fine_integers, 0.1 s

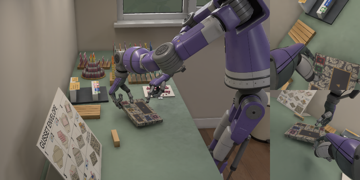R 346 -25 41, -4 22 -97, 81 57 10, 0, tips 33 78 94, 29 111 121, 5 40 64, -10 38 59. L 482 111 68, -49 6 -87, -87 -7 48, 32, tips 15 -14 124, 15 -79 126, 6 -44 74, -10 -40 66. Base. Camera 104 1533 730, 21 -90 -37, -97 -22 -1
34588,-2461,4054,-13624,-26639,-2730,0,3304,7841,9418,2867,11097,12091,517,3970,6429,-974,3799,5903,48219,11138,6846,20122,-19091,-5818,3187,1471,-1448,12419,1469,-7917,12560,632,-4354,7408,-1019,-4018,6608,0,0,0

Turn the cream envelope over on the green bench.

34824,-2648,2454,-13653,-26637,-2756,0,3304,7841,9496,2891,11443,11983,520,3972,6422,-973,3805,5905,48408,10729,5143,20128,-19129,-5764,3007,1482,-1473,12414,1516,-7569,12540,625,-4388,7475,-1045,-4019,6659,1,-1,0
